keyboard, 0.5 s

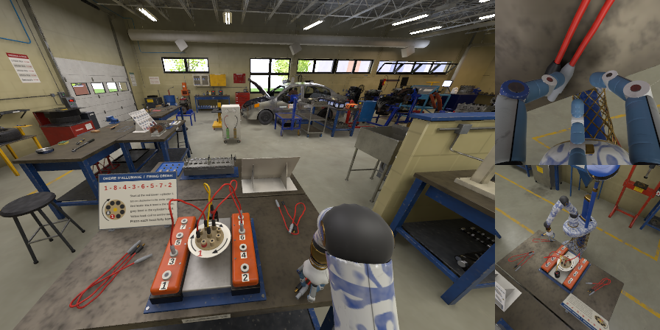R 243 720 348, -4 100 -8, 63 -3 -78, 37, tips 0 -27 147, 23 13 146, -23 13 146. Base. Camera 752, 0 46 89, 100 0 0

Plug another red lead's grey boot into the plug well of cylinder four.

> d12 f11 w10 thumb 0 -1 0
